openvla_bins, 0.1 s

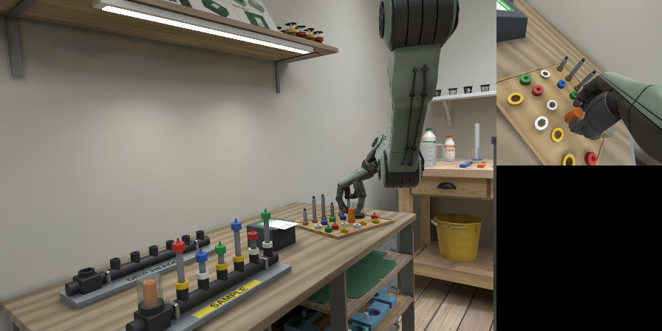R 390 164 1354, 6 99 10, -77 -1 64, 29, tips 20 31 148, 31 79 150, 8 78 150, -14 48 80. Base. Camera 378, -6 -99 -10

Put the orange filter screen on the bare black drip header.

128 127 127 128 128 128 48 128 129 128 128 127 128 128 127 128 128 128 128 128 128 128
